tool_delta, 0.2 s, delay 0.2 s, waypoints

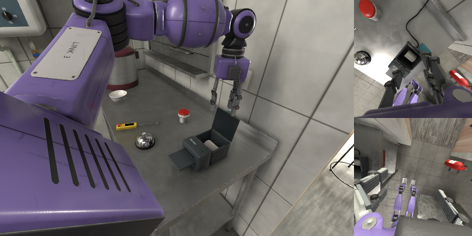R 405 165 173, 0 100 0, 53 0 -85, 128. L 162 272 484, -1 100 -4, 100 1 -7, 50. Camera 490, 0 56 83, 100 0 0

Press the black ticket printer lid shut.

R500500500 L533547488501501532500
